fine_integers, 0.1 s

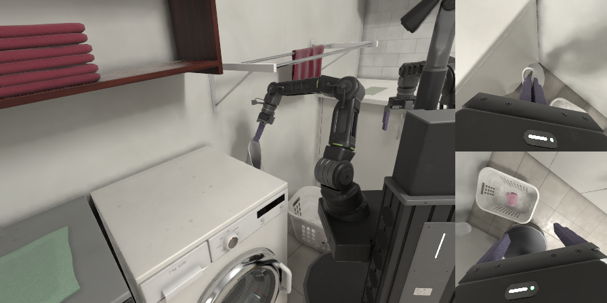R 433 -198 898, 0 0 -100, 0 -100 0, 110. L 414 481 883, -8 40 -91, 94 -27 -20, 4. Camera -745 458 1377, 89 14 -43, 11 -99 -10
43349,-19763,89777,31411,7,3,11000,41352,48116,88308,-22296,-16146,-2423,411

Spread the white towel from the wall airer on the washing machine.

43341,-19768,89779,31414,7,19,11000,41351,48113,88329,-22291,-16150,-2427,653
